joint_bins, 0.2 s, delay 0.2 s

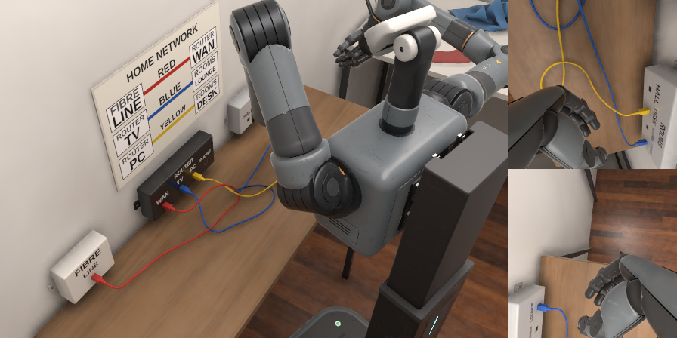R joints -12 83 18 96 -75 80 -75, 489 -384 171, 35 82 -46, 0 -49 -87, 25, tips 17 26 123, 25 68 125, 6 67 124, -13 40 67. L joints 151 31 -143 135 -23 -21 0, 413 -96 159, 65 -74 -17, 17 -8 98, 26, tips 17 -25 124, 25 -67 124, 6 -68 124, -13 -40 67. Torso joints 677. Base. Camera -343 749 1077, 52 -48 -71, -68 -73 0

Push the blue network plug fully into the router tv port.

128 128 128 128 128 128 128 68 128 128 128 128 128 128 128 128 128 128 128 128 137 142 126 119 82 176 162 68 128 128 128 128 128 128 128 128 128 128 128 128 127 128 128 128
